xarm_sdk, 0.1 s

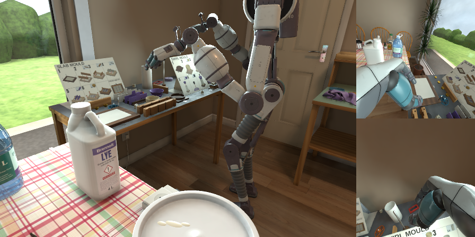R 598 -307 1132, 49 47 -73, 70 -72 1, 25, tips 22 26 153, 22 89 155, 9 54 93. L 544 367 1057, 63 -21 -74, -32 -95 -1, 24, tips 21 -27 153, 22 -89 155, 8 -54 93. Base. Camera -30 1508 1304, 32 -86 -40, -94 -35 1
right.set_servo_cartesian([597.6, -307.1, 1132.4, 179.4, -42.9, 44.5])
right.set_gripper_position(177)
right.move_thumb(21.6, 26.5, 153.3)
right.move_index(22.1, 89.1, 154.7)
right.move_middle(8.8, 54.2, 92.7)
left.set_servo_cartesian([544.3, 367.4, 1056.8, -179.6, -41.9, -19.0])
left.set_gripper_position(175)
left.move_thumb(21.4, -26.9, 153.4)
left.move_index(22.4, -89.1, 154.7)
left.move_middle(8.3, -54.4, 93.0)
base.move(0.0, 0.0, 0.0)

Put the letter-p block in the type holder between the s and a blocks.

right.set_servo_cartesian([597.6, -307.0, 1132.5, 179.4, -43.0, 44.5])
right.move_thumb(21.7, 26.4, 153.3)
right.move_index(22.0, 88.9, 154.7)
right.move_middle(8.8, 54.2, 92.9)
left.set_servo_cartesian([544.3, 367.6, 1056.8, -179.6, -41.9, -19.0])
left.move_thumb(21.3, -26.9, 153.4)
left.move_index(21.9, -88.7, 154.8)
left.move_middle(8.2, -54.4, 93.4)
base.move(-2.7, -34.2, 0.6)
